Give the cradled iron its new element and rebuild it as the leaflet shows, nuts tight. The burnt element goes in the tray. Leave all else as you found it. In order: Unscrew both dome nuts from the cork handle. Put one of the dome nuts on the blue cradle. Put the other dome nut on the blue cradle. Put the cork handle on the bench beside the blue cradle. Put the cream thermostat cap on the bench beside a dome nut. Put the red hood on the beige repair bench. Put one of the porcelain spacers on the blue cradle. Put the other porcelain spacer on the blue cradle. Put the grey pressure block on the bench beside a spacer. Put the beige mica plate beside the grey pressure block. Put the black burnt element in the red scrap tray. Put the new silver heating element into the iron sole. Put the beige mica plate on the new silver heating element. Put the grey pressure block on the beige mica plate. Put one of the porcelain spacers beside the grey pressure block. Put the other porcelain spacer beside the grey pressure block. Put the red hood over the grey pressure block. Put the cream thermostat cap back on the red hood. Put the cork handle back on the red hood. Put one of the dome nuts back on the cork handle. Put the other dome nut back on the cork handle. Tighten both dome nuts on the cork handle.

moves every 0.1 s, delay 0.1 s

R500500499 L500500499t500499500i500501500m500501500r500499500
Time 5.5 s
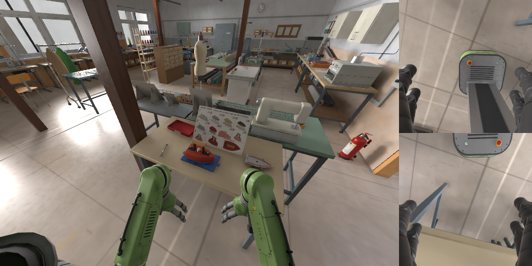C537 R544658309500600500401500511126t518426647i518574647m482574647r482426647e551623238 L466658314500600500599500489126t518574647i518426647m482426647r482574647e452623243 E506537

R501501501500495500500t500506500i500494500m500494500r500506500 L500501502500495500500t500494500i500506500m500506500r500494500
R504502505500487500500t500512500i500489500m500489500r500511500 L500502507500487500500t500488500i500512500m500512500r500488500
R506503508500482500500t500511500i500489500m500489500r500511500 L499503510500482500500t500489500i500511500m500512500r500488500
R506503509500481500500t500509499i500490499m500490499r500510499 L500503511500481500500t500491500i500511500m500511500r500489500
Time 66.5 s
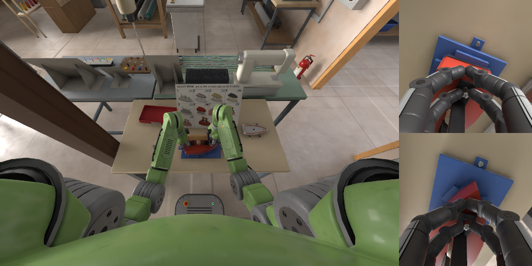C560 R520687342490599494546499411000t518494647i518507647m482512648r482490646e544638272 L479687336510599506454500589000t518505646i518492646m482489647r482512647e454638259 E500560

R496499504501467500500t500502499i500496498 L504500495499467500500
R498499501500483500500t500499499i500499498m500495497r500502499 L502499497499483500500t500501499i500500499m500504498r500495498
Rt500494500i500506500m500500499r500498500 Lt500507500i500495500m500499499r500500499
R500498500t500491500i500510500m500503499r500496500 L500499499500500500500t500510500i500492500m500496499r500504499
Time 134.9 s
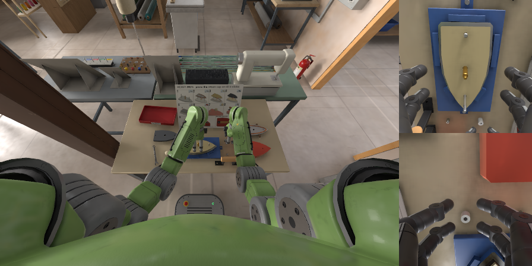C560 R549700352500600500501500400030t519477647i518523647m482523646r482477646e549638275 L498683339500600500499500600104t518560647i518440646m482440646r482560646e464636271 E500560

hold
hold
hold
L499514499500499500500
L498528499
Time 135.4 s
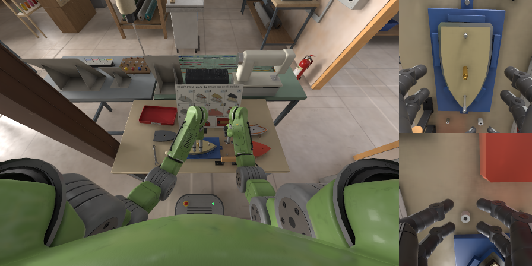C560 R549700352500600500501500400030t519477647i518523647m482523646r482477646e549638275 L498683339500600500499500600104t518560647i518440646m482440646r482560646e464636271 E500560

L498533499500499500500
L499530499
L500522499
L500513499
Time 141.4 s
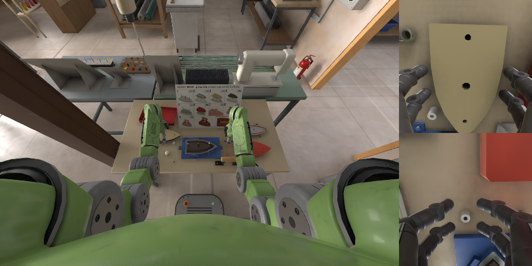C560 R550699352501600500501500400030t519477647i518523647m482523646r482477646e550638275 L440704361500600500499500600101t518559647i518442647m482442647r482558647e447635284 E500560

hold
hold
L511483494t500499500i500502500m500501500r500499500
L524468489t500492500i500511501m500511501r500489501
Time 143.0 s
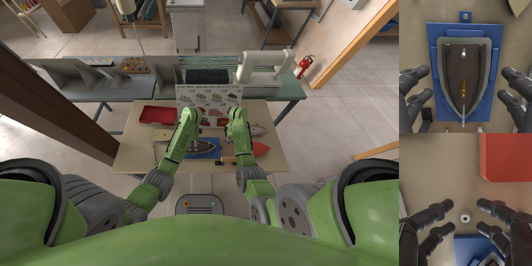C560 R549699352500600500501500400030t519477647i518523647m482523646r482477646e549638275 L493687339500600500500500600096t518556647i518444646m482444646r482556646e461637270 E500560

L499534498
L498525499
L498513499
hold
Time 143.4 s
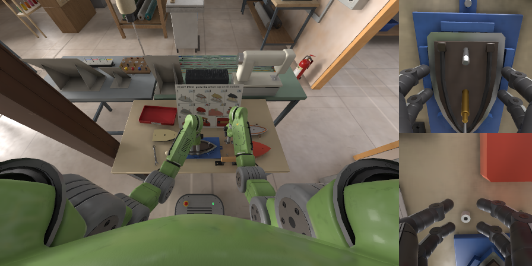C560 R549700352501600500501500400030t519477647i518523647m482523646r482477646e550638275 L494700339500600499500501600096t518556647i518444646m482444646r482556646e462640269 E500560

L500499499501500500500
hold
hold
L499500500500499500500
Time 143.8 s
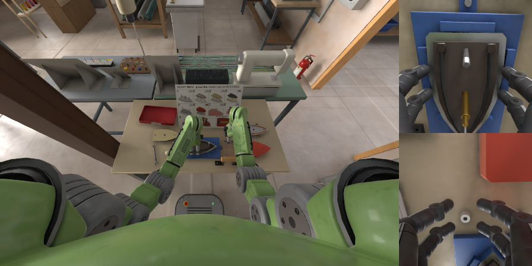C560 R549699352500600500501500400030t519477647i518523647m482523646r482477646e549638275 L493700339500600500499500600096t518556647i518444646m482444646r482556646e461641268 E500560

Lt500496500i500503500m500503500r500497500
L499500499501499500500t500494500i500509500m500506500r500494500
Li500505500
Li500505500m500506500r500494500
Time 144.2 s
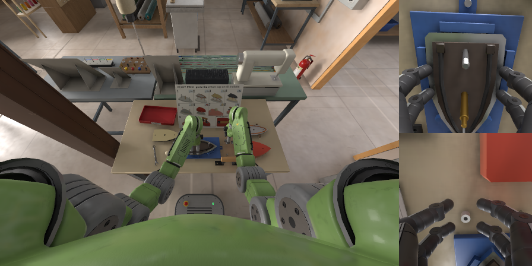C560 R549700352500600500501500400030t519477647i518523647m482523646r482477646e550638275 L493700339500600501498499600087t518551647i518449646m482448646r482552646e461641268 E500560

Li500500501m500506500r500494500
Lt500499500
Lt500489500i500521499m500520499r500480499
Lt500474498i500542493m500540493r500460493
Lt500463493i500556483m500555483r500445483
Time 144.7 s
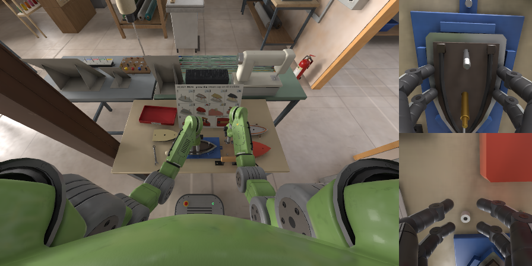C560 R549700352500600500501500400030t519477647i518523647m482523646r482477646e550638275 L493700339500600501498499600082t518549647i518451647m482452646r482548646e461641268 E500560

Lt500464493i500553484m500553484r500446484
Lt500467494i500549486m500549486r500450486
Lt500472495i500544489m500544489r500455489
Lt500475497i500539492m500539492r500460492
Lt500479498i500534494m500534494r500465494
L499494499t500481498i500532495m500532495r500468495
L500487499t500482499i500530496m500530496r500469496
L500477500t500482499i500529496
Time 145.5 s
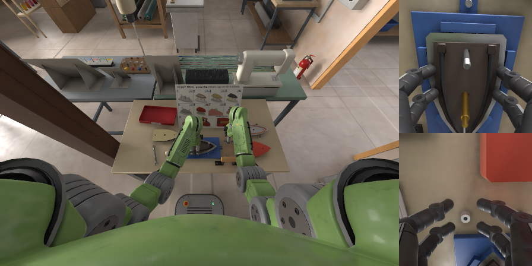C560 R549700352500600500501500400030t519477647i518523647m482523646r482477646e549638275 L493699339500600501498499600080t518549647i518452647m482453647r482547646e461641268 E500560

L499469499r500469496
L499464499t500481498i500531495m500531495r500467495
L500465500t500480498i500532495m500532495r500466494
L500478499
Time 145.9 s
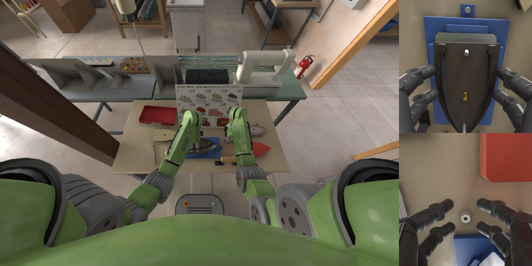C560 R549700352500600500501500400030t519477647i518523647m482523646r482477646e549638275 L493688339500600501498499600081t519549647i518452647m482453647r482548647e461638268 E500560

hold
hold
hold
hold
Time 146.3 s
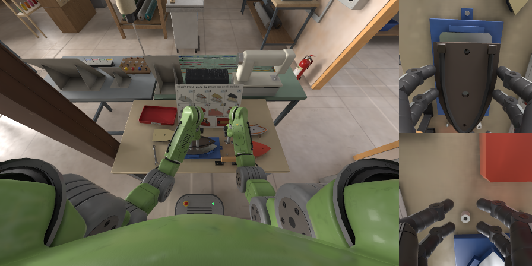C560 R549700352500600500501500400030t519477647i518523647m482523646r482477646e550638275 L493683339500600501498499600080t519549647i518452647m482453647r482548647e462636269 E500560

R512485496t500497500i500503500m500502500r500498500 L479496509500501500500
R526473493t500492500i500508500m500508500r500492500e503498499 L458494519500502499500e490492508
R537478491t500487500i500513500m500513500r500487500 L449494522500502499500
R543491488t500484500i500517500m500517500r500483500 L449494522500502500500
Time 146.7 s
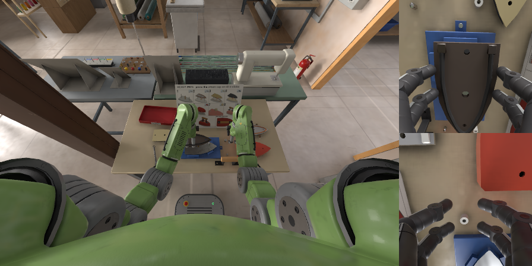C560 R555694351500600500501500400036t519474647i518526647m482526646r482475647e551638274 L485682343500600501499499600080t519549647i518452647m482453647r482548647e460635271 E500560

R546498487t500483500i500518500m500518500r500482500 L449494522500502500500
R547499488t500482500i500519500m500519500r500481500 L449493523501502500500
R547500488t500483500i500517500m500517500r500482500e512494498 L450493522501502500500e492497510
R547500488m500512500r500488500 L450493523501502500500
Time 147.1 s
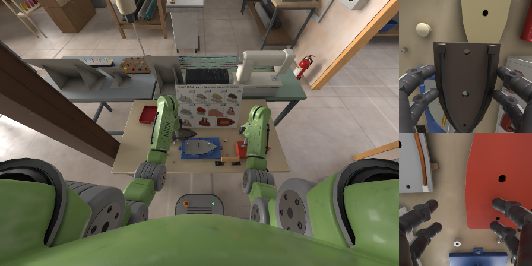C560 R574692346500600500501500400077t519453647i518546647m482546647r482454647e556638271 L463680353501600500503500600080t519549647i518452647m482453647r482548647e454632277 E500560

R546499488 L450494522500502500500
R543499489 L449494522500502500500
R527499493 L449495522501502500500
R509499496 L451499522501502501500
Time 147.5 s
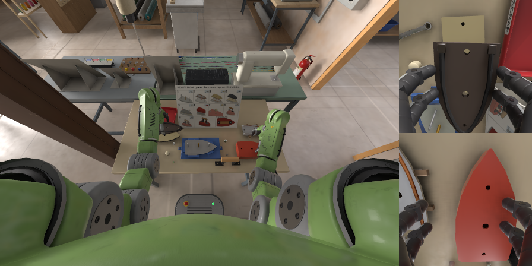C560 R594693341500600500501500400099t519442647i518557647m482558647r482442647e562636271 L442679363502600500506500600080t519549647i518452647m482453647r482548647e447629287 E500560

L456513519501502501500
R499499499 L460527517501502500500
L465537515
L470537513501501500500
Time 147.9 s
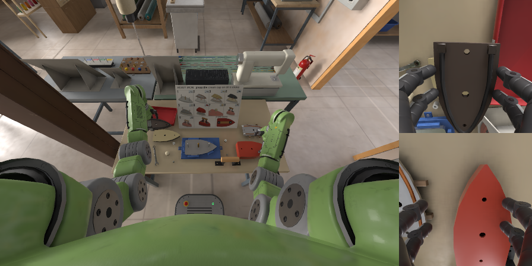C560 R596693341500600500501500400099t519442647i518557647m482558647r482442647e563636271 L422685372502600500509500600080t519549647i518452647m482453647r482548647e439625296 E500560

L483523507
L495507502
hold
hold
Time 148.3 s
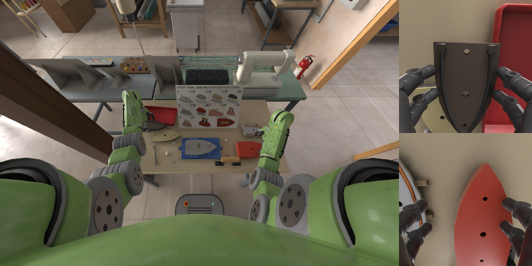C560 R597693340501600500501500400099t519442647i518557647m482558647r482442647e563636271 L414695375503600500510500599080t519549647i518452647m482453647r482548647e435622301 E500560

hold
hold
L500499499
hold
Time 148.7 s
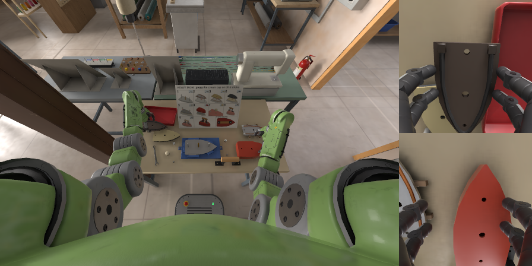C560 R596693341500600500501500400099t519442647i518557647m482558647r482442647e562636271 L414695376502600500510499599080t519549647i518452647m482453647r482548647e434623302 E500560

hold
hold
hold
hold
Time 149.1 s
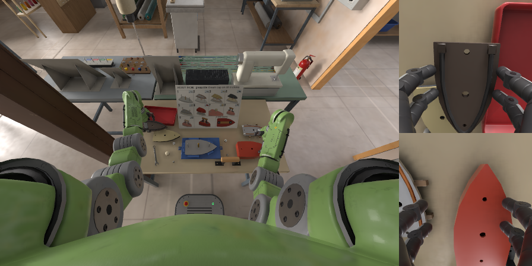C560 R596693340501600500501500400099t519442647i518557647m482558647r482442647e563636271 L414695375502600500510499599080t519549647i518452647m482453647r482548647e435623301 E500560

hold
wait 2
B503500500
B511500500
B523500500
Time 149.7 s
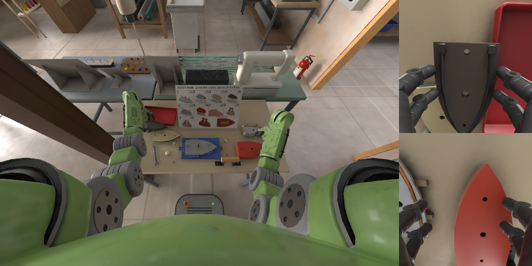C560 R596693341501600500501500400099t519442647i518557647m482558647r482442647e563636271 L414695376502600501510499599080t519549647i518452647m482453647r482548647e435623302 E500560

R501501502 B534500499
R501502504500500500500 B541500499
B543500499
B542500500
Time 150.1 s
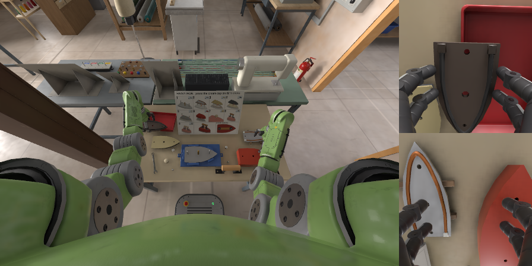C560 R597693341501600500501500400099t519442647i518557647m482558647r482442647e563636270 L414695376502600501510499599080t519549647i518452647m482453647r482548647e434622300 E500560

B537500500
R500497494 B527500499
B515500499
hold
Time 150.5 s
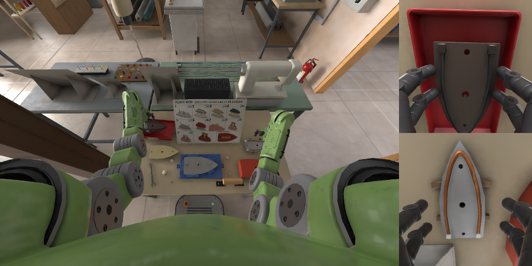C560 R597693339501600500501500400099t519442647i518557647m482558647r482442647e562636267 L414696374502600500510500599080t519549647i518452647m482453647r482548647e435623297 E500560

hold
hold
hold
L501500502500500500500
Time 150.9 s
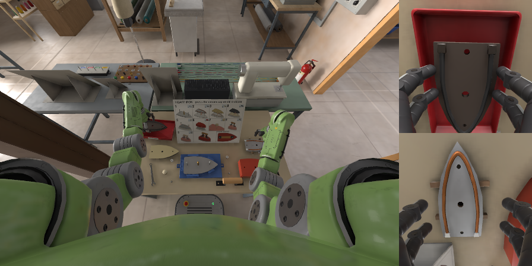C560 R597693341501600501501501400099t519442647i518557647m482558647r482442647e562637272 L414695376502600501510499599080t519549647i518452647m482453647r482548647e435623302 E500560

L500500502
hold
hold
hold
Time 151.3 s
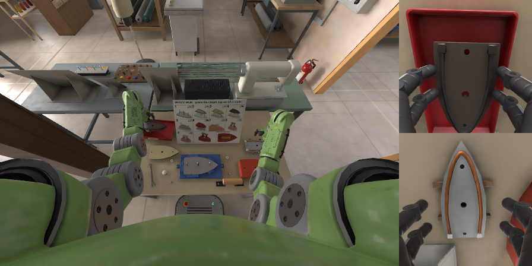C560 R596693340501600500501500400099t519442647i518557647m482558647r482442647e563636270 L414695375502600500510499599080t519549647i518452647m482453647r482548647e435623300 E500560

hold
R499514501 L499512496
R498529504 L497526495
R498529503 L498525495
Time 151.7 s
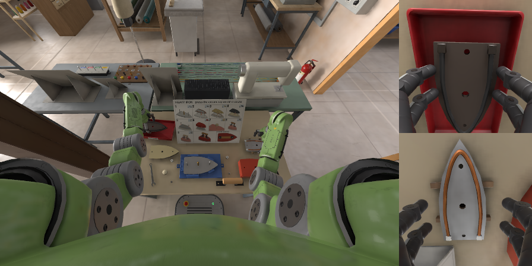C560 R596697341500600500501500400099t519442647i518557647m482558647r482442647e563637272 L414699375502600501510499599080t519549647i518452647m482453647r482548647e434623302 E500560

R499518500t500504500i500499500m500498500r500502500 L499513498
R500508498t500510500i500493500m500492500r500507500 L500505498
Rt500513500i500489500m500489500r500511500 L500501497t500485499i501524498m501524497r501475497
Ri500489500m500489500r500511500 Lt500495500i500508500m500508500r500491500
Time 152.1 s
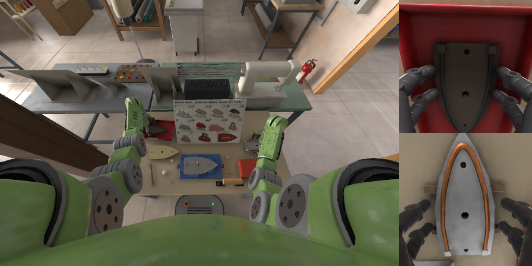C560 R596704341500600500501500400089t519449647i518554647m482553647r482446647e563638271 L413705374502600500510499600080t519549647i518452647m482453647r482548647e434624301 E500560

Rt500499500i500496500m500495500r500505500 Lt500501500i500499500m500499500r500501500
Rt500511499i500478498m500475498r500524498 Lt500501500i500499500m500499500r500501500
Rt500527496i500459492m500456491r500544492 Lt500502500i500499500m500499500r500501500
Rt500533493i500451486m500448485r500553485 Lt500502500i500498500m500498500r500502500
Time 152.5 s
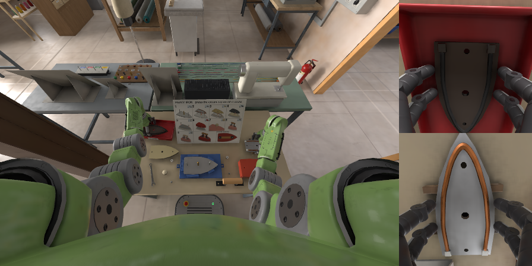C560 R596704341501600500501500400075t519453647i518545647m482548647r482451647e562639271 L413705374502600501510499599084t519551647i518450647m482451647r482549647e434624302 E500560

Ri500454487m500450486r500552486 Lt500505500i500495500m500494500r500505500
Rt500528495i500459490m500454489r500547489 Lt500503500i500495500
Rt499521497i500466493m500462493r500539493 Li500497500
Rt499516499i500473496m500469496r500532496
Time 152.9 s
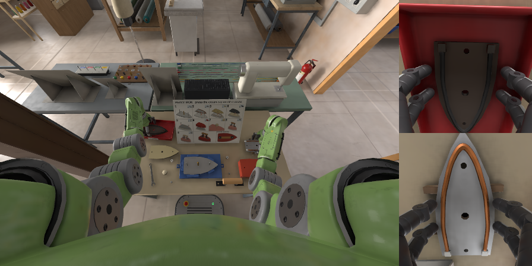C560 R596704341501600500501500400074t519455647i518544647m482547647r482451647e562639271 L413705374502600501510499599093t519555647i518446647m482446647r482554647e434624301 E500560

Rt499513499i500477497m500473497r500528497
Rt500512500i500480498m500476498r500525498
Ri500481498
Ri500480498r500526498
Rt500515499i500477497m500472497r500530497
Rt500517498i500474496m500470496r500532496
Rm500469496r500533496
hold
Rt500516499m500470496r500532496
R500497499t500515499i500476497m500471497r500531497
R500492499
R500483500 L500499499
R500476500
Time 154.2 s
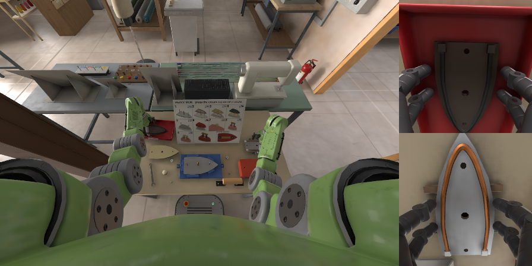C560 R596703341501600500501500400074t519454647i518544647m482548647r482451647e562638271 L413705374502600501510499599093t519555647i518446647m482446647r482554647e434624301 E500560

R500481499
Rt499516499i500474497m500470496r500532496
hold
hold
